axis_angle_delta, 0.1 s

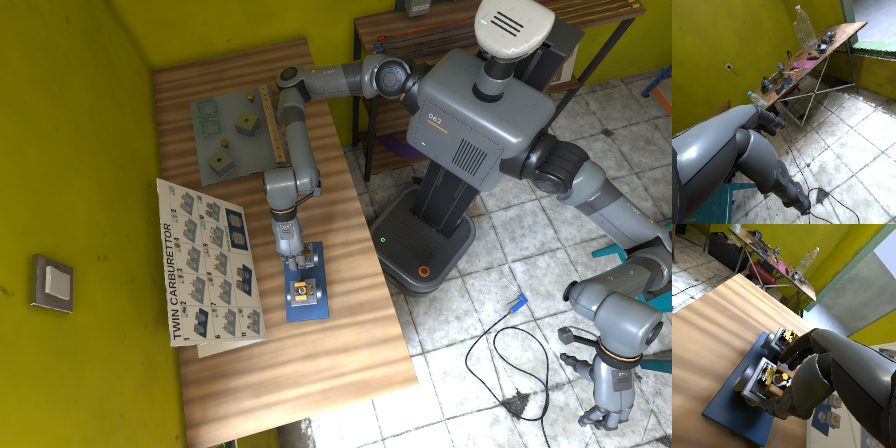R 558 -159 114, 1 0 -100, 69 72 1, 55, tips 17 11 124, 27 83 125, 6 82 125, -13 40 66. L 423 509 239, 1 0 -100, -64 -77 0, 96, tips 17 13 122, 29 -106 123, 6 -107 125, -18 -107 121. Base. Camera 710 148 1064, -27 -28 -92, -65 75 -3

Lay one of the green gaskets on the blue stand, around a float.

right position: -0.1 0.0 1.7; gripper: 5.5; thumb: 0.0 0.0 0.0; index: 0.1 0.0 0.0; middle: 0.0 0.0 0.0; ring: 0.0 0.0 -0.1
left position: 0.0 0.0 0.0
base: 0.0 0.0 0.0
